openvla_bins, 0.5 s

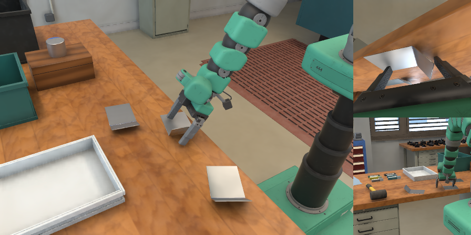R 2 28 849, -53 75 39, 30 60 -75, 110. Camera 555, 4 -79 -61

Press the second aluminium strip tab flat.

129 102 109 128 128 128 255
